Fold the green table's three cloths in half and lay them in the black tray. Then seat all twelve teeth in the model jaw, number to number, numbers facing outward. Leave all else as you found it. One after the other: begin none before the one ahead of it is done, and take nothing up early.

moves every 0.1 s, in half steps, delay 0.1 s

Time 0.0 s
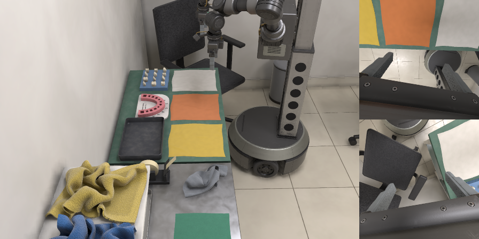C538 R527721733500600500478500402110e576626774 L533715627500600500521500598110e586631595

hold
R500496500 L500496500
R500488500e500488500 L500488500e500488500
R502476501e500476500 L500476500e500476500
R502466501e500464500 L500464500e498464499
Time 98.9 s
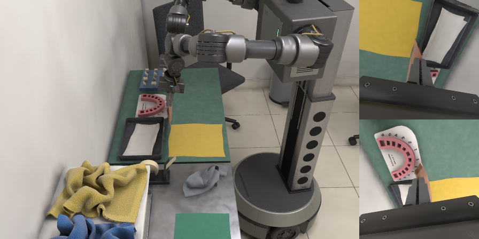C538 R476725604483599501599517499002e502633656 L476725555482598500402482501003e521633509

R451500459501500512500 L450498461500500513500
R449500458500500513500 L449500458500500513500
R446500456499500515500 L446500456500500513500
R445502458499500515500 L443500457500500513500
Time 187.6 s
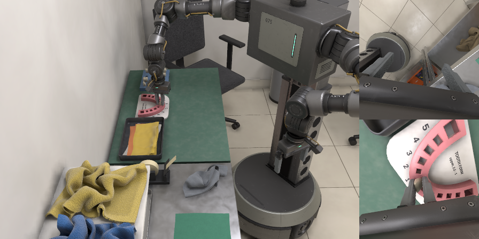C538 R464763612500600500404500528016e478658660 L591737473500600500411500455108e633642438

hold
R500496500502500501500
R500494500
hold
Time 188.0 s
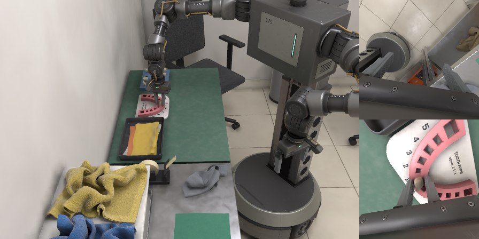C538 R464762612500600500404500527026e478657660 L591737473500600500411500455108e633642438

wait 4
R500500500500500500474
hold
R501500498500502500500
hold
hold
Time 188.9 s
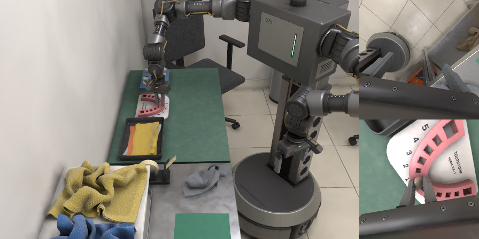C538 R464762612500600500404500528016e478657660 L591737473500600500411500455108e633642438

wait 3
R500502500
R500508500
R500512500
R500514500
R500516500
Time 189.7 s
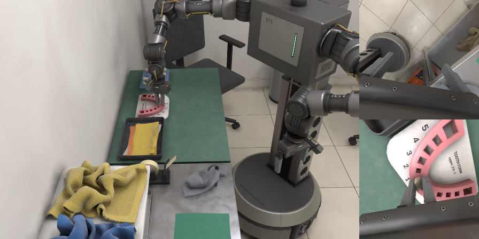C538 R464762612499600500404499528016e478657660 L591737473500600500411500455108e633642438

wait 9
R500520500
R499526502
R501530503
R501528503
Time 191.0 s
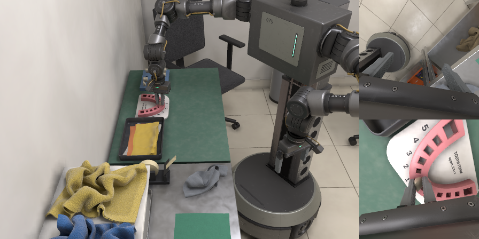C538 R464762612499600500404499528017e478658660 L592737473500600500411500455108e633642438

R501530503
R501532503
R500532504
R500534504
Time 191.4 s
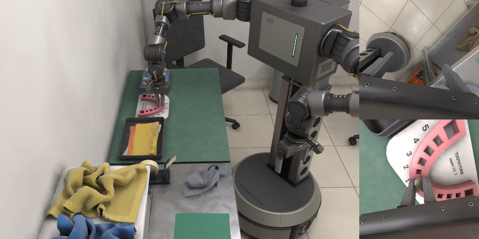C538 R464763612500600500404500529016e478658659 L592737473500600500411500455108e633642438

hold
R500536504
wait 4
R497514501
R499520502
R501516503
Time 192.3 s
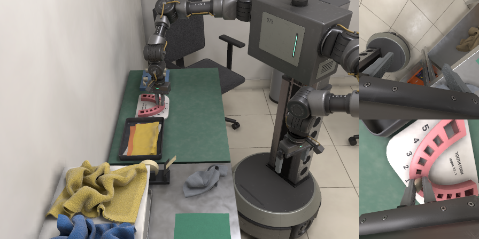C538 R464763612500600500404500528016e478658660 L591737473500600500411500455108e633642438

R501512503
R501506503
R501502503
R501500503
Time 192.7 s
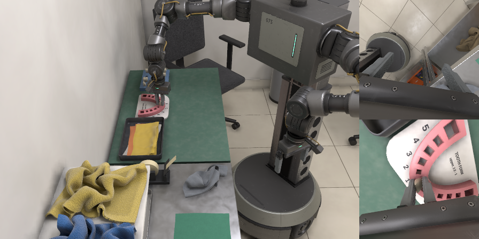C538 R464763612500600500404500528016e478658660 L591737473500600500411500455108e633642438

hold
hold
R500500500
hold
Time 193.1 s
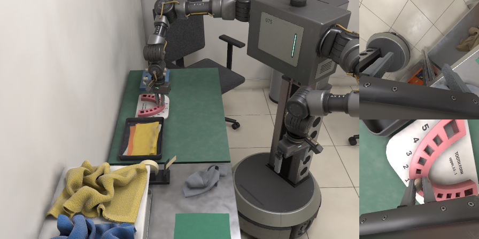C538 R464763612500600500404500528016e478658660 L591737473500600500411500455108e633642438

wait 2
R502500501500500500510
R502498501
R500494500
R500486500
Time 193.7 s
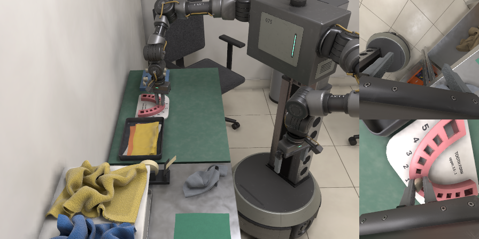C538 R464762612500600500404500528026e478658660 L591737473500600500411500455108e633642438

R500476500
R500468500
R500458500
R500456500
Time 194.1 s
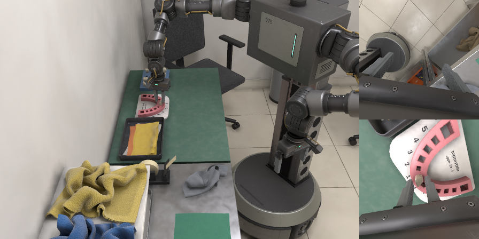C538 R464756612500600500404500528026e478654662 L591737473500600500411500455108e633642438

R500470500
hold
R500500500
hold
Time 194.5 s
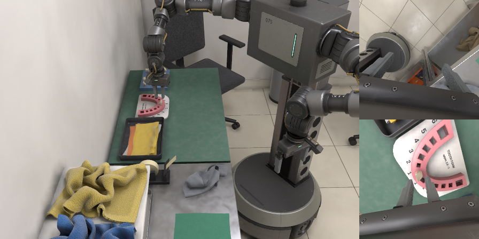C538 R464752612500600500404500528026e478652663 L591737473500600500411500455108e633642438

R501500503498498499500
R502500510498496499500
R501500521500494500500
R502500537500494500500
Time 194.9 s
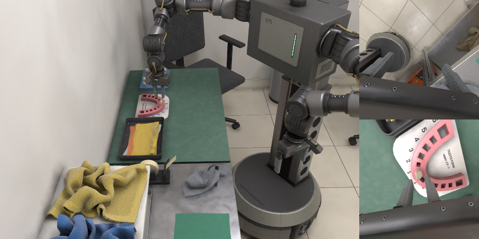C538 R464752614500600500403500526026e479652665 L591737473500600500411500455108e633642438

R502500552500494500500
R503500568500494500500
R503500581500492500500
R503500590500492500500
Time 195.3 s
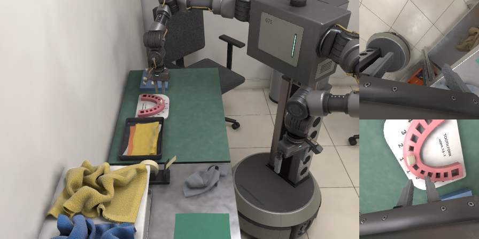C538 R465752628500600500402500521026e483652677 L591737473500600500411500455108e633642438

R503500595500492500500e538494574
R504500599500494500500
R505500600500494500500
R504500597500494500500
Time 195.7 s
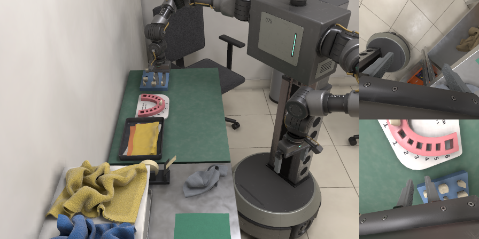C538 R465752648500600499401500516026e493652693 L591737473500600500411500455108e633642438

R504500593502492501503
R505500582502492501500
R504502575500494500500
R501502558500494500500
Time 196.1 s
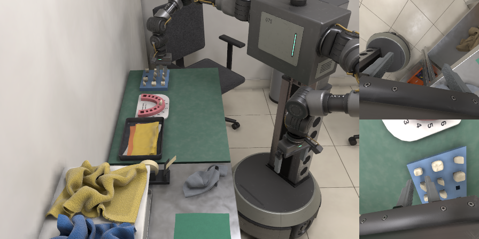C538 R466752667500600499401500511029e503653705 L591737473500600500411500455108e633642438

R501506545501492498500
R500510527500492500500
R501514512502494501500
R501512503502496501500
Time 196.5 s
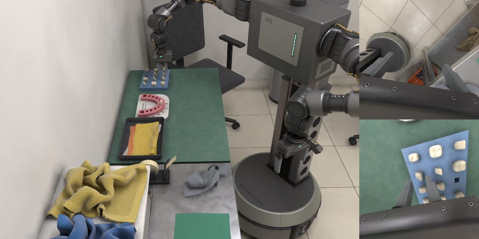C538 R466754673500600500400500505029e505653708 L591737473500600500411500455108e633642438

R500508500
R500504500500498500500
hold
hold
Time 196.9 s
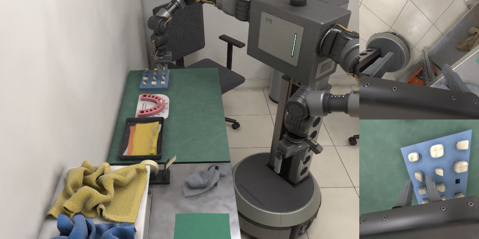C538 R466755673500600500400500504029e505653707 L591737473500600500411500455108e633642438

R501510498
R501520498
R502524501
R500522500
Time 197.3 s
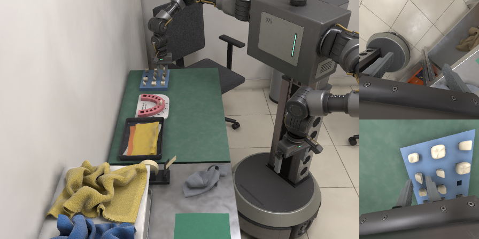C538 R466758673500600500400500504029e504654706 L591737473500600500411500455108e633642438

R503520499
R501516498
R501514498
R501512498
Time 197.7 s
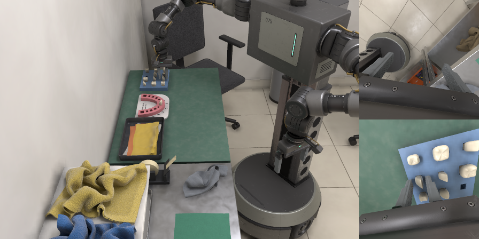C538 R466762673500600500400500504029e502655705 L591737473500600500411500455108e633642438

R500510500
R500508500
hold
hold
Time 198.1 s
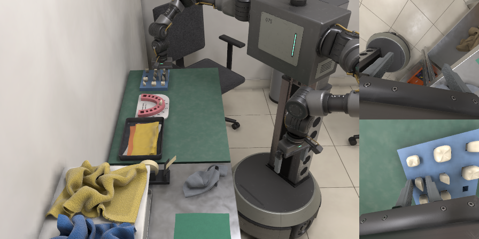C538 R466764673500600500400500504029e502655704 L591737473500600500411500455108e633642438

R500500500500502500491
hold
hold
hold
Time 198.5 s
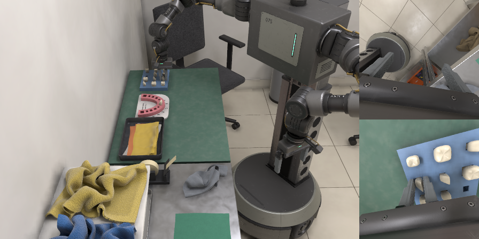C538 R466764673500600500400500505020e502655704 L591737473500600500411500455108e633642438

R500498500500500500480
hold
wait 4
R500498500
R500494500
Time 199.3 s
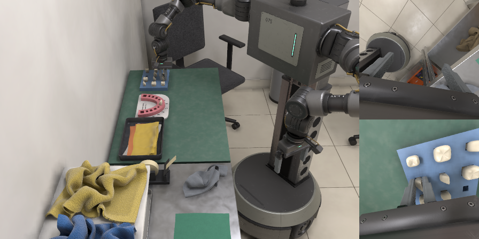C538 R466764673500600500400500505016e502655704 L591737473500600500411500455108e633642438

R500488500
R502484501
R502480501
R500478500
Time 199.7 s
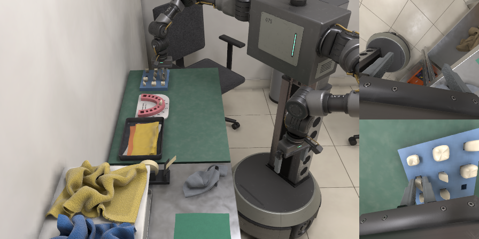C538 R466761673500600500400500505016e503655705 L591737473500600500411500455108e633642438

R500474500
R501468498
R501464498
R500464500
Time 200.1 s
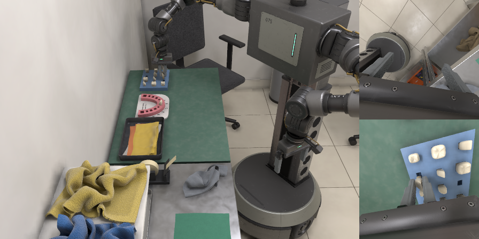C538 R466755673500600500400500505016e505654707 L591737473500600500411500455108e633642438

R500466500
R500470500
R500480500
hold
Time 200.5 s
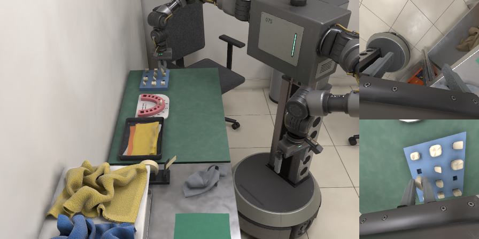C538 R466748673500600500400500505016e507653709 L591737473500600500411500455108e633642438

hold
hold
R501500498500514500500
R500500496500530500500
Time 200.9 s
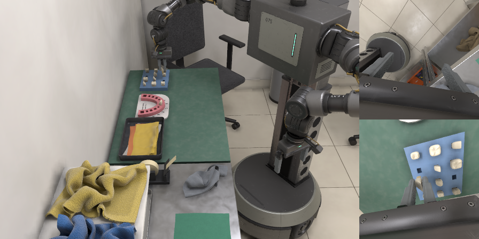C538 R466748673500600500400500509016e507653709 L591737473500600500411500455108e633642438

R499500493500538500500
R499500488500538500500
R501500485500538500500
R500500482500538500500
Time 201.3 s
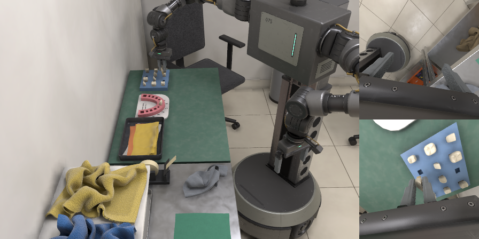C538 R466748671500600500407500536016e506653708 L591737473500600500411500455108e633642438

R499500479500538500500
R499498475500536500500
R500498473500536500500
R499500471500538500500
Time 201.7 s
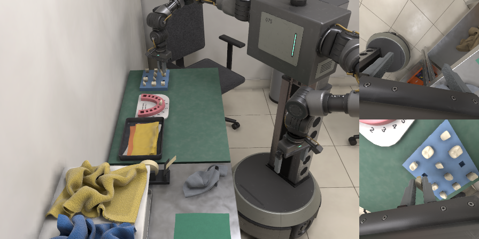C538 R466748666500600500420500560016e503653705 L591737473500600500411500455108e633642438

R499500469500538500500
R499500466500538500500
R499500464500536500500
R498500463500538500500
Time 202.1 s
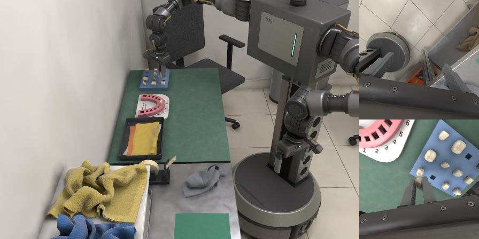C538 R466748659500600500440500580016e499653701 L591737473500600500411500455108e633642438

R498500462500538500500
R498500462499538502500
R499498460499538502500
R497498459500538500500
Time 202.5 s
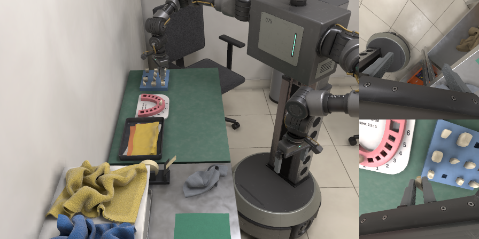C538 R465748650500600500464500593016e495653697 L591737473500600500411500455108e633642438

R497500459501538498500
R497500459500538500500e475496468
R498500457500538500500e481494471
R499498460500536500500e481498471
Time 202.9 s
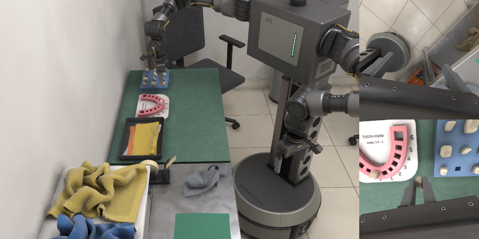C538 R465748641500600500491500600016e490653690 L591737473500600500411500455108e633642438

R498500462500538500500e483500472
R498500462500538500500
R498500462500538500500
R499500464500536500500
